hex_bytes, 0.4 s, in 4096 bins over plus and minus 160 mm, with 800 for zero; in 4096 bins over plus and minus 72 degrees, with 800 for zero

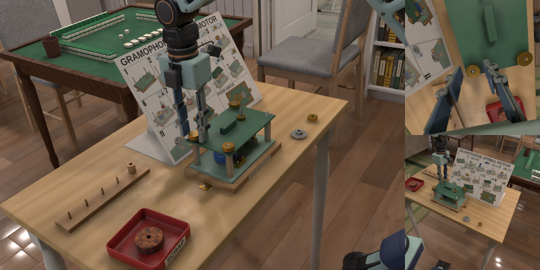R -67 487 810, 1 100 1, 80 0 -60, 42. Camera 611, -5 53 85, 100 10 0

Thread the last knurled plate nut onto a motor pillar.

8037FA7B88047FF7C5B1A
